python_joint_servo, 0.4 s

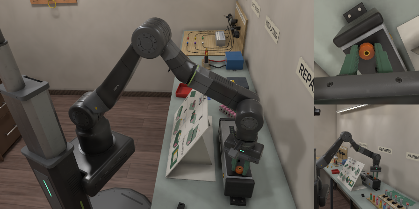R joints 77 50 65 0 65 106, 131 -604 117, 0 0 -100, 5 100 0, 26. Torso joints 443. Base. Camera -488 -692 787, 70 45 -56, 51 -86 -6
arm.servo_j([1.345, 0.873, 1.133, -0.001, 1.137, 1.849])
arm.gripper.move(0.026)
torso.move(0.443)
base.move(0.000, 0.000, 0.000)

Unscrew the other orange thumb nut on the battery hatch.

arm.servo_j([1.344, 0.874, 1.133, -0.003, 1.135, 0.874])
arm.gripper.move(0.000)
